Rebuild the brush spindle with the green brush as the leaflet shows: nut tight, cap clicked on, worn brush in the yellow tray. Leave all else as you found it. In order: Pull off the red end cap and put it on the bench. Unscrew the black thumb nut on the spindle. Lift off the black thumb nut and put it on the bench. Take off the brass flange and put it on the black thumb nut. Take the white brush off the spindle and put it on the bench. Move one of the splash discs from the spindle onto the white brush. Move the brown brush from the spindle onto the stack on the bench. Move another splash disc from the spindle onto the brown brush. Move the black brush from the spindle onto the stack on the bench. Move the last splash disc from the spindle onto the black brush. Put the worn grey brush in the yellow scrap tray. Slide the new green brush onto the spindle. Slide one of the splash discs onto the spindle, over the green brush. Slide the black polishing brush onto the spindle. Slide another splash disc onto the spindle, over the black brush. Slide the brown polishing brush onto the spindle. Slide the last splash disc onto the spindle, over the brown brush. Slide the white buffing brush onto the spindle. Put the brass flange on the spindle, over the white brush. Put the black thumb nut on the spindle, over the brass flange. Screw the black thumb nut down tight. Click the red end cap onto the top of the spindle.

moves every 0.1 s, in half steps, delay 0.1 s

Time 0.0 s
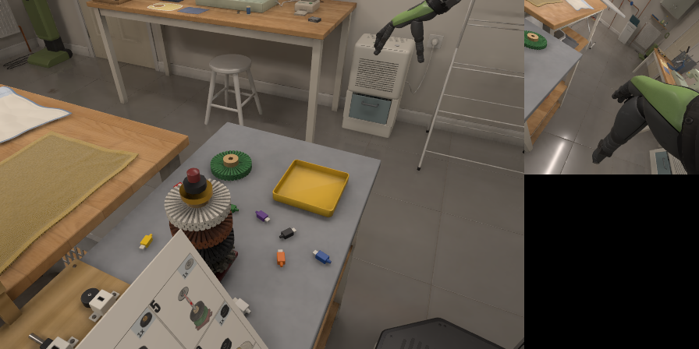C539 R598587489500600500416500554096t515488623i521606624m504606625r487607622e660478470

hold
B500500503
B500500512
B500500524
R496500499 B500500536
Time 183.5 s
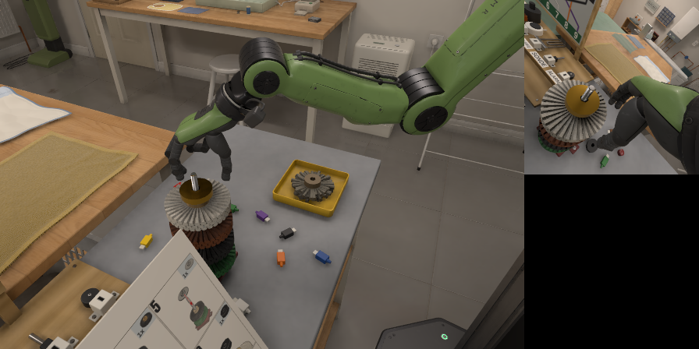C539 R478602379498600500401498514066t515506625i523587626m506587626r490540566e574570390

R502604547
R501598532
R502590518
R502582511499498502500
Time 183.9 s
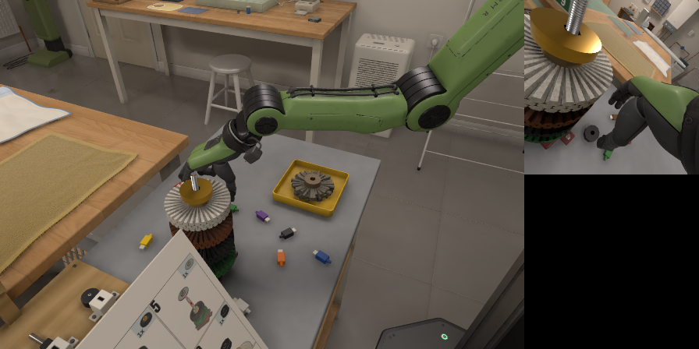C539 R478621386498600501402498518066t515506625i523587626m506587626r490540566e576571393

R501564504499496502500
R499546502
R500524500
hold
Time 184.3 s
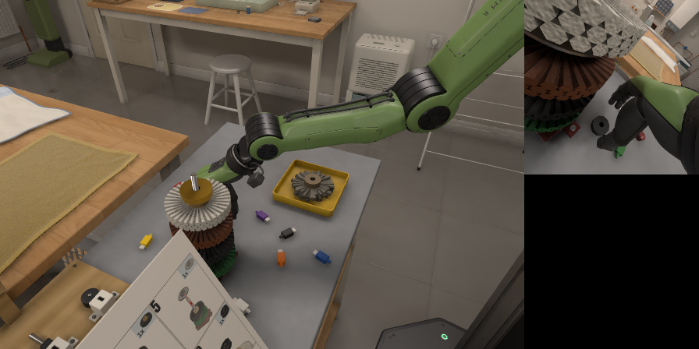C539 R478634387498600500401498516066t515506625i523587626m506587626r490540566e575570392

hold
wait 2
R500506500500498500500t500502500i500497500m500495500
R501512498
R503514499500498500500m500495500
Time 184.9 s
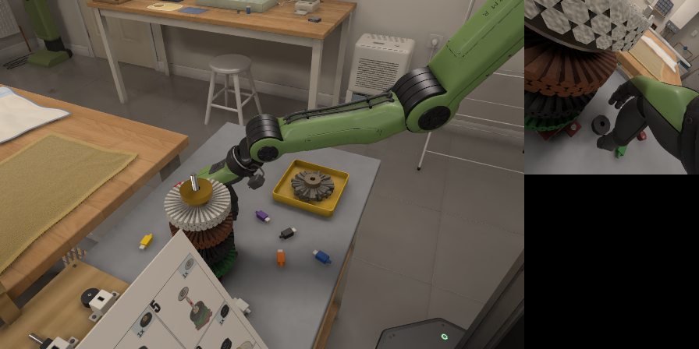C539 R478634387497600500401497516065t515507625i523586626m506586626r490540566e575570391

R501512498t500502500i500497500m500495500
R503514499500498500500i500496500m500495500
R501512496t500502500m500495500
R501512496500498500500t500502500i500496500m500494500
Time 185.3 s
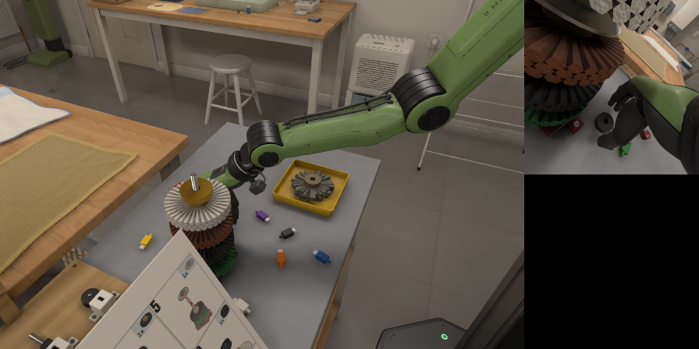C539 R479637387497600501401497514057t515509625i523582626m506579626r490540566e575570391

R501512498t500502500i500495500m500494500
R503510499t500503500i500495500m500494500
R503510499t500503500i500494500m500494500
Rt500504500i500494500m500494500
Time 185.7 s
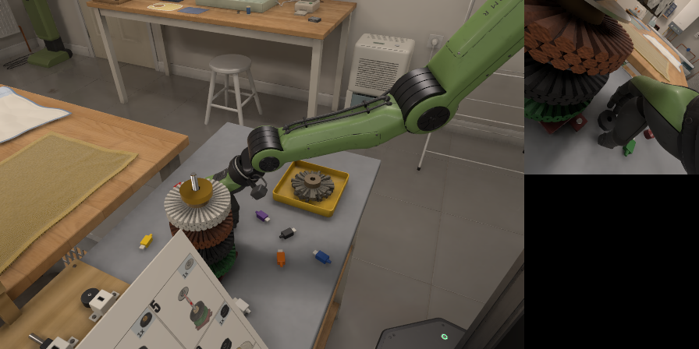C539 R479640386497600500401497514048t515511625i523577626m506572626r490540566e575570390

Rt500505500i500493500m500494500
Rt500505499i500493499m500494499
Rt500506499i500493499m500494499
Rt500506500i500494500m500494500
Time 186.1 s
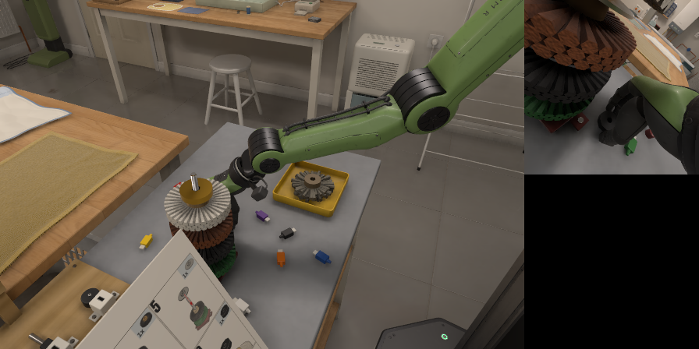C539 R479640386497600500401497513036t515516625i523568626m506564626r490540566e574570390

Rt500501500m501500500
Rt500502500i500501500m500499499
Rt500507499i500499499m500497498r500500499
Rt501512498i500497498m499494498r500500497
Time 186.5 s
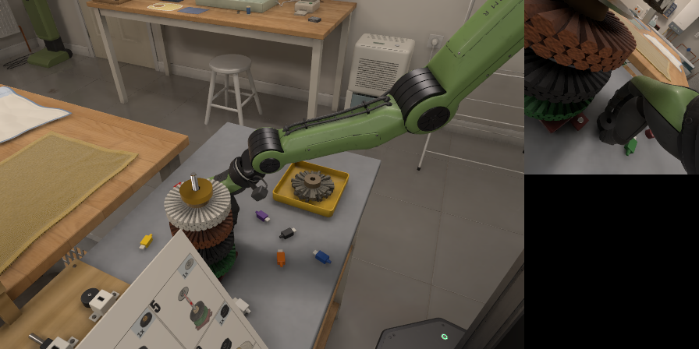C539 R479640386497600500401497513032t515517625i524565626m506563625r490540566e574570390

Rt501513498i499495499m500494498
Ri499495499m500494498r500500497
R500498500t501513498i499494499m500493498r500500497
R500494500r500500497
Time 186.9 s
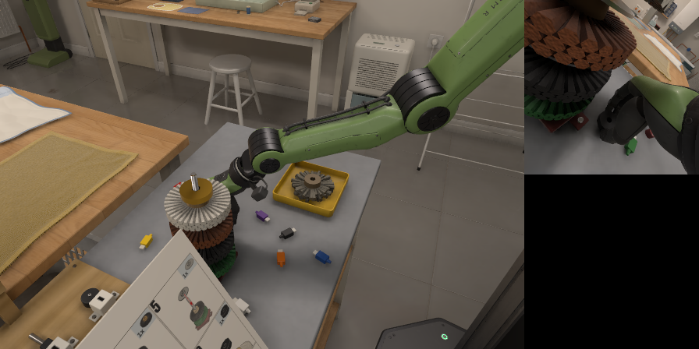C539 R479640386497600500401497513029t515519624i523564625m506562625r490540563e574570390

R500484500r500500497
R500470500
R498446499500504500500r500501497
R499424497500506500500
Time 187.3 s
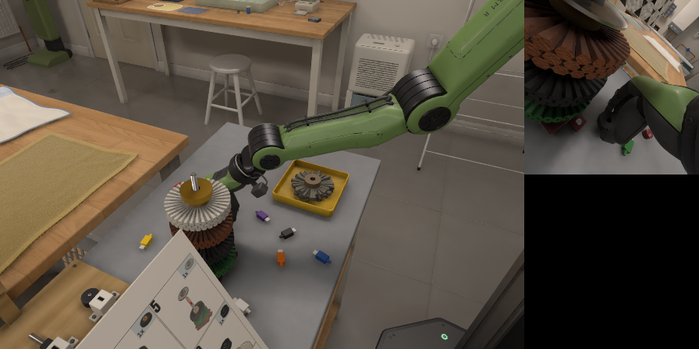C539 R479636386497600501401497514029t515519624i524564625m506562626r490540559e576571391

R501404498500506500500
R501394496500506500500r500501498
R500386494500506500500
R499386491501506498500
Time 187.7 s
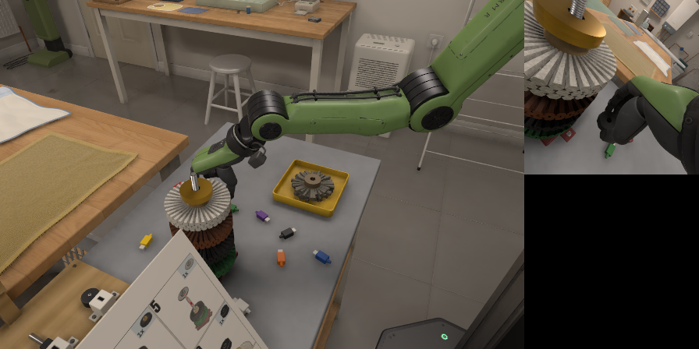C539 R479618386497600501402497518029t515519624i524564625m506562626r490542557e578571394

R496384482
R495384473500498500500
R494386462500494500500
R493390453501488498500
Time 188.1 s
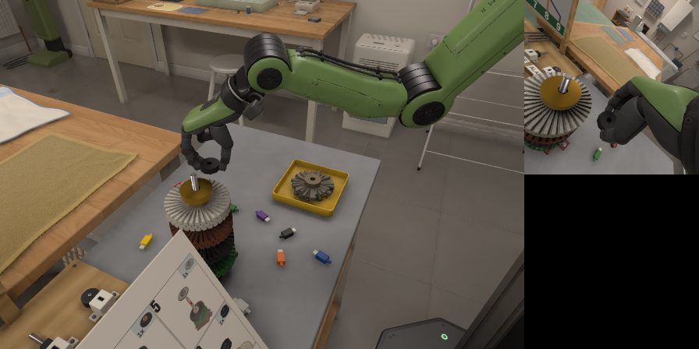C539 R479594383497600501402497520029t515519624i524564625m506562626r490542556e573569393

R492410444501484498500
R493434442500482500500
R492466438500480500500
R492494438500478500500
